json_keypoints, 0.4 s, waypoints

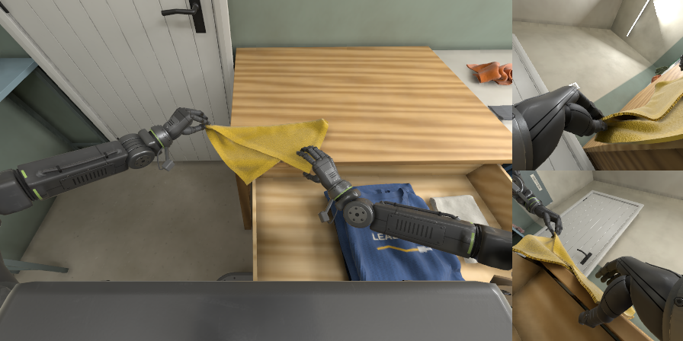R 463 -144 140, 70 45 -56, 47 30 83, 63, tips 12 1 104, 18 77 106, 3 77 105, -10 78 102, -24 79 90. L 557 149 215, 54 -61 -58, -39 43 -81, 0, tips 12 -33 105, 17 -43 106, 4 -41 106, -11 -38 102, -23 -40 92. Base. Head 0 57. Camera 123 0 636, 54 0 -84, 0 -100 0
{"right": {"points": [379.8, -197.4, 207.3, 443.8, -156.5, 105.5, 483.1, -131.2, 174.5], "thumb": [12.3, 1.2, 104.3], "index": [17.8, 77.3, 105.8], "middle": [3.2, 77.1, 105.2], "ring": [-10.5, 77.7, 102.1], "little": [-23.5, 79.1, 90.2]}, "left": {"points": [492.4, 221.5, 285.1, 553.3, 153.1, 206.9, 561.1, 144.4, 223.2], "thumb": [12.2, -32.8, 105.4], "index": [16.7, -42.7, 105.6], "middle": [3.7, -41.2, 105.6], "ring": [-10.7, -38.2, 101.9], "little": [-23.3, -39.5, 92.1]}, "base": [0.0, 0.0, 0.000], "head": [0.000, 1.001]}

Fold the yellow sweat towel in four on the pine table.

{"right": {"points": [386.8, -190.8, 229.6, 451.2, -150.7, 127.8, 490.8, -125.7, 196.7], "thumb": [12.4, 1.3, 104.3], "index": [17.9, 77.4, 105.7], "ring": [-10.5, 77.9, 102.1], "little": [-23.4, 79.3, 90.5]}, "left": {"points": [492.3, 221.7, 285.1, 553.2, 153.3, 207.0, 561.0, 144.6, 223.2], "thumb": [13.6, -48.1, 100.1], "index": [16.4, -33.1, 101.8], "middle": [3.6, -36.7, 103.4], "little": [-23.3, -40.2, 92.1]}}
